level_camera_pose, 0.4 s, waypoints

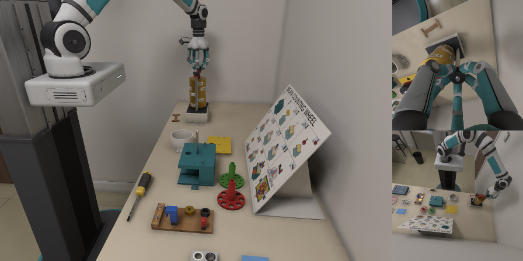R 11 270 1309, 0 100 0, 99 0 17, 24, tips 0 -19 146, 18 -6 146, 12 17 146, -11 16 146, -18 -6 146. Base. Camera 525, 0 44 90, 100 1 0
R503568577500600500599500517024t500500500i500500500m500500500r500500500l500500500 B500500500

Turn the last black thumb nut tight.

R503567577500600500579500439009t500511494i484505491m489488491r509488492l515505491
